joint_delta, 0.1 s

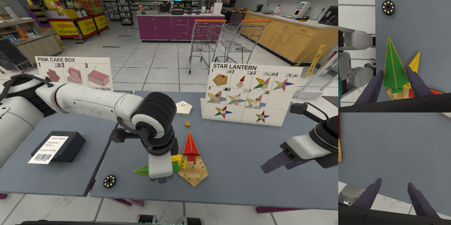R joints 115 89 -114 134 -89 91 -146, 300 -352 98, 0 0 -100, 19 -98 0, 74. L joints 86 19 -85 127 -91 95 27, 278 34 97, 0 1 -100, 98 18 0, 62. Torso joints 324. Base. Camera 151 4 495, 70 3 -72, 4 -100 0

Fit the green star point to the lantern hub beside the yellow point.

L497434497480493497746495
